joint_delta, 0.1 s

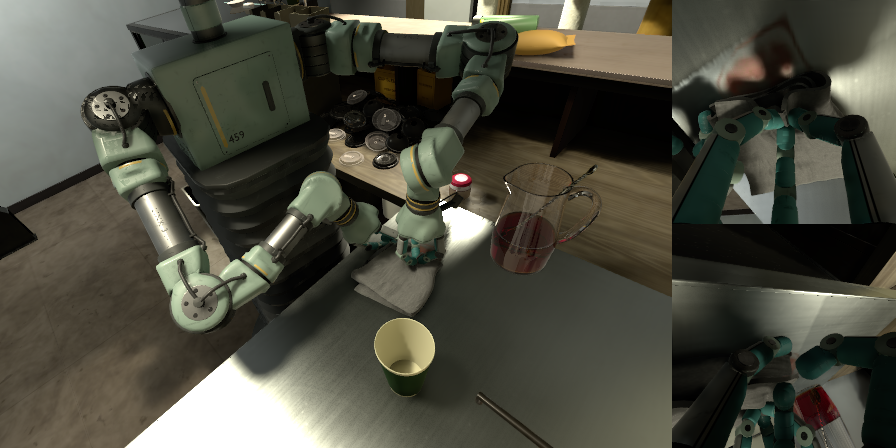R joints 54 11 -85 119 -165 91 173, 336 138 924, 13 51 -85, 8 85 52, 10, tips 0 0 147, 17 10 109, -17 10 108. L joints 88 35 -108 111 -120 86 74, 431 143 948, -6 -3 -100, 92 37 -7, 3, tips 0 13 145, 7 -3 145, -9 -3 146. Torso joints 465. Camera 769 -218 1519, -65 35 -68, 59 79 -15

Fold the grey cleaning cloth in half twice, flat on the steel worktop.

R500500500500500500500501t500500500i500500500m500500500 L496496501491511501492524t500477485i468518472m531516472
